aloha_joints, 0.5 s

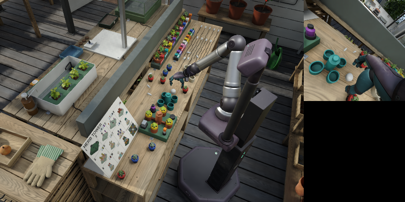R joints 41 34 35 120 67 4 -106, 503 -7 140, 0 0 -100, 91 40 0, 70, tips 15 4 125, 24 89 126, 7 89 126, -10 40 66, -22 39 60. Torso joints 703. Base. Camera -344 1018 1461, 48 -44 -75, -65 -76 3
[0.714, 0.586, 0.612, 2.092, 1.175, 0.077, -1.844, 0.73, 0.015, 0.004, 0.125, 0.024, 0.089, 0.126, 0.007, 0.089, 0.126, -0.010, 0.040, 0.066, -0.022, 0.039, 0.060, 0.703, 0.000, 0.000, 0.000]

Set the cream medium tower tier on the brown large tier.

[0.661, 0.698, 0.240, 1.741, 0.869, 0.515, -1.737, 0.73, 0.015, 0.004, 0.124, 0.024, 0.089, 0.126, 0.007, 0.090, 0.126, -0.010, 0.040, 0.065, -0.021, 0.039, 0.060, 0.703, 0.000, 0.000, 0.000]
